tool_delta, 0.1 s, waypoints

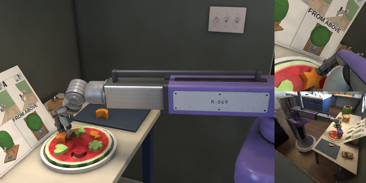R -286 587 918, 1 100 1, -69 0 72, 28, tips 16 25 122, 24 66 123, 7 69 123, -8 29 66, -17 31 59. Base. Camera 638, -1 42 91, 100 2 0

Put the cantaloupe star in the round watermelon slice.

R500500506500500500485t501508498i500496500m500495499r499500498l501500501 B501500500
